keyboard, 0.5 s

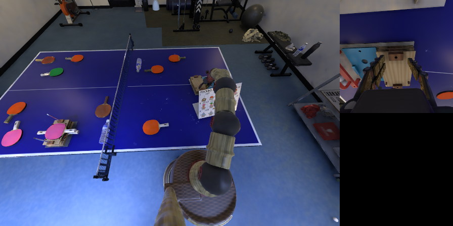R 360 932 849, -7 95 31, -98 0 -22, 68. Base. Head -3 60. Camera 1038, 0 87 49, 100 0 0

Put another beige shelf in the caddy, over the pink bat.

> f7 w1
